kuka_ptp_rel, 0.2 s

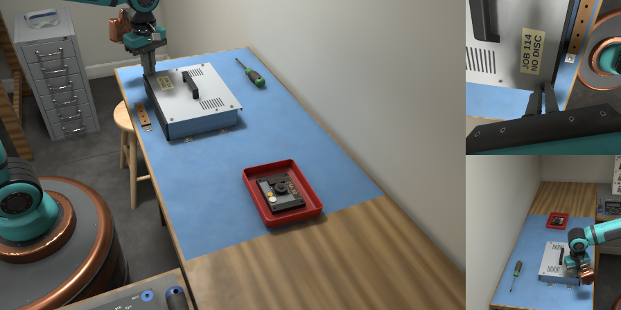R joints -1 -12 119 0 73 -102, 517 5 70, -1 0 -100, -97 -23 1, 8. Camera 195 -957 633, 40 62 -67, 85 -52 3

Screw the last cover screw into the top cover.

PTP_REL {A1 0.09, A2 -0.15, A3 0.13, A4 0.19, A5 -0.34, A6 23.73}
GRIP(0.0)
